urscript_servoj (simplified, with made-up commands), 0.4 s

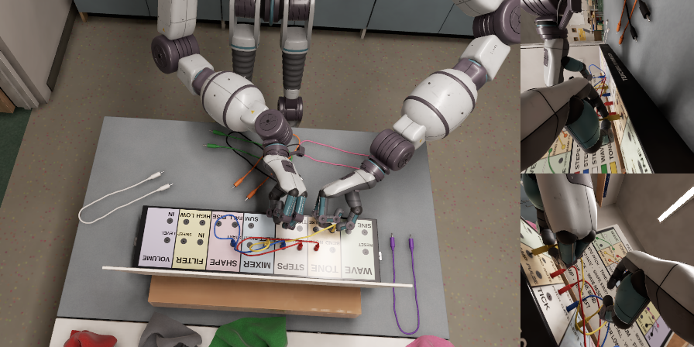R joints 24 12 -43 104 -55 -42 37, 707 45 154, 83 -21 -51, 55 46 70, 6, tips 24 39 134, 26 78 135, 9 54 93. L joints 44 57 -62 106 42 -8 -51, 691 189 97, 86 -5 -51, 0 100 -9, 0, tips 24 -45 134, 27 -69 136, 9 -54 93. Torso joints 553. Base. Camera 1063 -10 1194, -43 0 -90, -5 100 3
right: servoj([0.4172, 0.2063, -0.7494, 1.8218, -0.9550, -0.7393, 0.6466])
right: rq_move(241)
right: set_thumb([0.024, 0.039, 0.134])
right: set_index([0.026, 0.078, 0.135])
right: set_middle([0.009, 0.054, 0.093])
left: servoj([0.7647, 0.9959, -1.0818, 1.8431, 0.7413, -0.1337, -0.8972])
left: rq_move(255)
left: set_thumb([0.024, -0.045, 0.134])
left: set_index([0.027, -0.069, 0.136])
left: set_middle([0.009, -0.054, 0.093])
set_torso([0.553])
set_base([0.000, 0.000, 0.0000])

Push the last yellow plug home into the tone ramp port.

right: servoj([0.4183, 0.2055, -0.7496, 1.8203, -0.9547, -0.7392, 0.6461])
right: set_thumb([0.024, 0.038, 0.134])
left: servoj([0.7675, 0.9938, -1.0956, 1.8273, 0.7426, -0.1165, -0.9009])
left: set_thumb([0.027, -0.064, 0.122])
left: set_index([0.031, -0.051, 0.124])
left: set_middle([0.009, -0.054, 0.089])
set_base([0.000, 0.000, 0.0002])
